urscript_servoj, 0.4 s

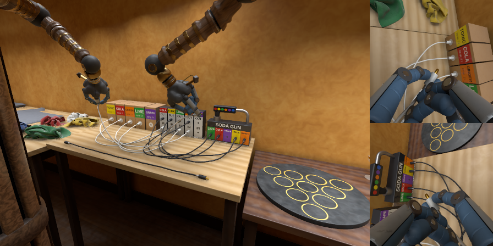R joints 42 93 -131 130 41 -94 -29, 562 -318 227, 42 -51 -75, -49 57 -66, 0, tips 0 25 142, 14 1 178, 0 -24 98, -15 1 178. L joints 42 94 -132 131 38 -91 -32, 568 311 228, 46 47 -75, 54 53 66, 0, tips 0 -23 144, 15 0 178, 0 24 104, -15 0 178. Torso joints 525. Base. Camera -224 -607 429, 87 39 -29, 41 -91 1
servoj([0.7294, 1.6185, -2.2902, 2.2754, 0.7092, -1.6356, -0.5090]) # right
rq_move(255) # right
set_thumb([0.000, 0.025, 0.142]) # right
set_index([0.014, 0.001, 0.178]) # right
set_middle([0.000, -0.024, 0.098]) # right
set_ring([-0.015, 0.001, 0.178]) # right
servoj([0.7280, 1.6375, -2.3040, 2.2925, 0.6666, -1.5941, -0.5530]) # left
rq_move(255) # left
set_thumb([0.000, -0.023, 0.144]) # left
set_index([0.015, 0.000, 0.178]) # left
set_middle([0.000, 0.024, 0.104]) # left
set_ring([-0.015, 0.000, 0.178]) # left
set_torso([0.525])
set_base([0.000, 0.000, 0.0000])

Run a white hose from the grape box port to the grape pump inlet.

servoj([0.7382, 1.6542, -2.3513, 2.2970, 0.4668, -1.4394, -0.7564]) # right
set_thumb([0.000, 0.033, 0.130]) # right
set_index([-0.005, 0.001, 0.167]) # right
set_middle([0.000, -0.025, 0.109]) # right
set_ring([0.003, 0.001, 0.167]) # right
servoj([0.5775, 1.6634, -2.3350, 2.2834, 0.5229, -1.4463, -0.7216]) # left
set_thumb([0.000, -0.031, 0.132]) # left
set_index([-0.003, 0.001, 0.167]) # left
set_middle([0.000, 0.025, 0.112]) # left
set_ring([0.003, 0.000, 0.166]) # left
set_base([0.000, 0.000, 0.0002])
